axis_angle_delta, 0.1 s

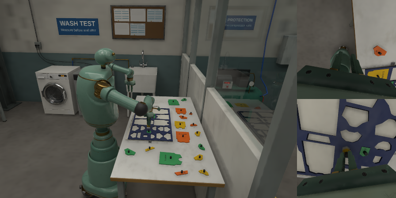R 400 -157 44, -1 -1 -100, 18 -98 1, 11. L 291 447 125, 0 1 -100, 82 -57 -1, 26. Base. Camera 175 -1469 827, 15 91 -39, 99 -16 1

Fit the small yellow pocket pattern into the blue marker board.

right position: 0.1 0.1 -0.9; rotation: 0.38 -0.32 -0.86 0.6; gripper: 0.0
left position: 0.0 0.0 0.0
base: 0.0 0.0 0.0
